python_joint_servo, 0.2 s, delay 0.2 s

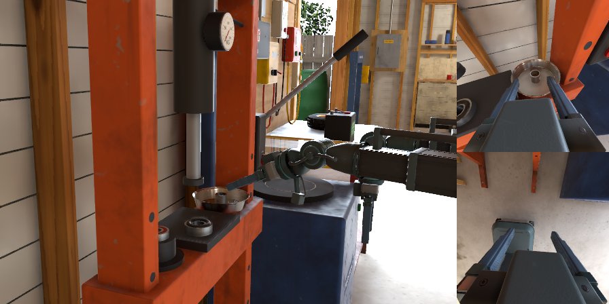R joints 4 25 7 0 -90 -4, 482 -197 836, 0 0 -100, 0 -100 0, 80. L joints -18 77 84 -1 -27 1, 788 -64 966, 85 -26 -45, -30 -95 0, 60. Torso joints 586. Camera 409 1011 1282, 35 -91 -20, -93 -36 2
right.servo_j([0.062, 0.025, 0.007, 0.000, -1.572, -0.062])
right.gripper.move(0.080)
left.servo_j([-0.310, 0.077, 0.084, -0.017, -0.471, 0.014])
left.gripper.move(0.060)
torso.move(0.586)

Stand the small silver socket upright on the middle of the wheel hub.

right.servo_j([0.063, 0.025, 0.007, 0.000, -1.572, -0.063])
left.servo_j([-0.311, 0.077, 0.084, -0.020, -0.470, 0.017])
torso.move(0.577)
